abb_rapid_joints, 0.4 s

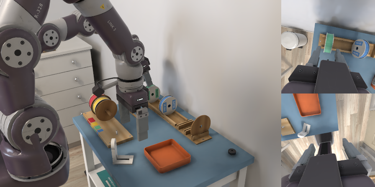R joints -10 0 22 124 0 34 10, 329 -142 244, 0 0 -100, 0 -100 0, 94. L joints 18 63 10 52 9 37 -23, 654 355 124, 33 0 -95, 1 -100 0, 49. Torso joints 737. Base. Camera 30 -762 681, 42 80 -44, 87 -49 -5
T_ROB_R: MoveAbsJ [-9.9,-0.2,22.2,124.0,-0.1,34.0,10.0], vmax, fine, tool0;
T_ROB_R: g_MoveTo 94.0;
T_ROB_L: MoveAbsJ [17.6,63.1,10.3,51.8,9.0,36.9,-23.5], vmax, fine, tool0;
T_ROB_L: g_MoveTo 49.5;
Set_torso [736.5];
Set_base [0.0,0.0,0.0];

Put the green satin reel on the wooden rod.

T_ROB_L: MoveAbsJ [17.1,71.2,8.2,45.1,8.7,37.2,-22.7], vmax, fine, tool0;
